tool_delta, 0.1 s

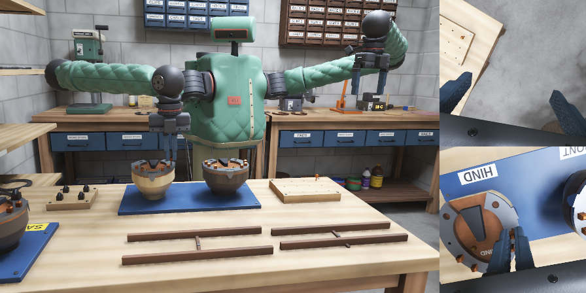R -134 241 863, 2 100 3, 99 -2 16, 8. L 496 57 1062, 0 100 0, 90 0 43, 110. Base. Camera 1198, 1 24 97, 100 -2 0

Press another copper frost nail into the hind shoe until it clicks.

R500500515500500500492 L500500500 B500500500
